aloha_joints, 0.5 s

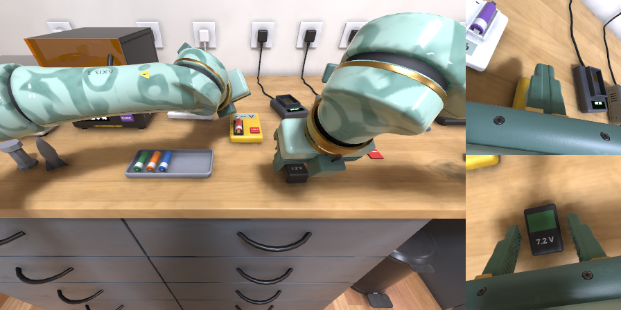R joints 146 37 -96 126 -128 100 56, 577 -113 27, 50 3 -86, 6 -100 -1, 56. L joints 131 20 -94 96 63 -75 127, 770 5 69, 86 -22 -46, 0 -90 44, 0. Torso joints 28. Camera 321 0 258, 77 0 -64, 0 -100 0
[2.287, 0.354, -1.633, 1.673, 1.093, -1.317, 2.214, 0.00, 2.546, 0.647, -1.679, 2.205, -2.229, 1.744, 0.980, 0.51, 0.028]

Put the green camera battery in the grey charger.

[2.287, 0.354, -1.633, 1.673, 1.093, -1.317, 2.214, 0.00, 2.546, 0.648, -1.678, 2.205, -2.227, 1.744, 0.980, 0.15, 0.028]
